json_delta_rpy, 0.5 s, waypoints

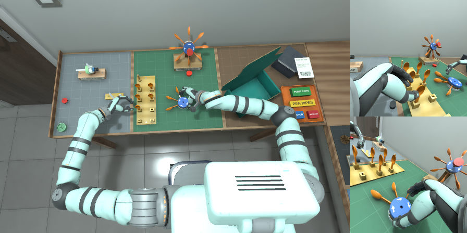R 498 86 51, -13 37 -92, 94 34 0, 66, tips 12 0 104, 18 78 106, 3 79 105. L 470 341 89, -1 -82 -58, -100 0 1, 22, tips 13 -22 105, 18 -56 105, 3 -56 105. Base. Camera 161 147 967, 27 -1 -96, -5 -100 0

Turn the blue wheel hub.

{"right": {"position": {"x": -0.3, "y": -1.0, "z": -11.0}, "rotation": {"roll": -0.1, "pitch": 0.1, "yaw": 2.1}, "grip": 0.78, "thumb": {"thumb_x": 0.0, "thumb_y": 3.0, "thumb_z": 0.0}, "index": {"index_x": 0.0, "index_y": -2.0, "index_z": 0.0}, "middle": {"middle_x": 0.0, "middle_y": -3.0, "middle_z": 0.0}}, "left": {"position": {"x": 0.4, "y": -13.0, "z": -7.8}, "rotation": {"roll": 0.1, "pitch": -0.1, "yaw": -0.4}, "grip": 0.23, "thumb": {"thumb_x": 0.0, "thumb_y": -3.0, "thumb_z": 0.0}, "index": {"index_x": 0.0, "index_y": 2.0, "index_z": 0.0}, "middle": {"middle_x": 0.0, "middle_y": 3.0, "middle_z": 0.0}}, "base": {"forward": 0.1, "left": -0.3, "turn_left": 0.0}}
